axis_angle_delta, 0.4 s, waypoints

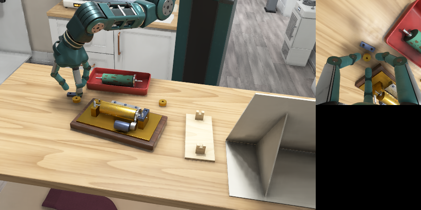R 555 -221 52, -5 -1 -100, -36 93 1, 42, tips 0 -30 152, 25 14 152, -25 15 152. Base. Camera 1190 301 576, -75 -29 -59, -40 92 6

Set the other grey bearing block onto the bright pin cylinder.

position: 0.7 0.3 -0.7; rotation: -0.01 -0.13 -0.99 19.6; gripper: 3.5; thumb: 0.0 0.2 0.0; index: -0.1 0.0 0.0; middle: 0.2 -0.1 0.1
base: 0.0 0.0 0.0
